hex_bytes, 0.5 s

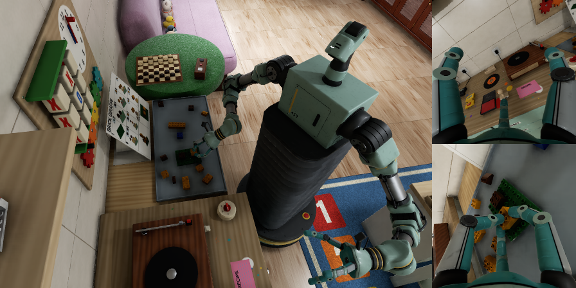R -73 1083 763, -77 61 -18, 60 79 15, 17, tips 0 -8 140, 21 5 145, -21 4 145. L 315 790 168, -100 7 -5, -5 -3 100, 142, tips 0 82 147, 71 -41 147, -71 -41 147. Base. Camera 1138, 3 80 60, 100 -3 0

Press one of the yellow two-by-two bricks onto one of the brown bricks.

80086F83B801802809F9480088E7AB8197AB7F67E77A8802800800800800800800000800800800800800800800800800800800800
